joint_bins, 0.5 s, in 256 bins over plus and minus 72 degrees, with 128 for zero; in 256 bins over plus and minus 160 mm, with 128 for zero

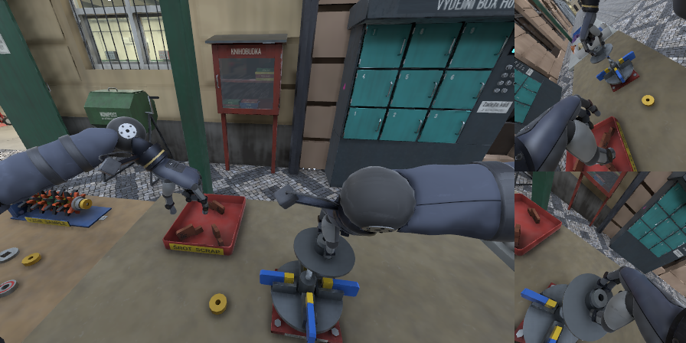R joints 123 23 -103 119 -101 75 -87, 457 -6 1011, 1 -1 -100, 99 12 0, 29, tips 14 25 124, 25 71 125, 5 67 125, -10 43 56, -22 42 51. L joints 120 78 -106 103 125 -75 -46, 452 330 1011, 0 0 -100, -34 94 -1, 44, tips 15 -6 124, 15 -87 125, 6 -43 74, -10 -40 66, -21 -39 60. Torso joints 604. Base. Camera 136 32 1342, 82 30 -48, 34 -94 0

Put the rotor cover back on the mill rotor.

126 122 127 131 124 127 135 38 128 128 128 128 128 128 128 128 128 128 128 128 128 128 128 128 128 128 128 128 128 128 117 128 128 128 128 128 128 128 128 128 128 128 128 128 128 128 129 128 128 128
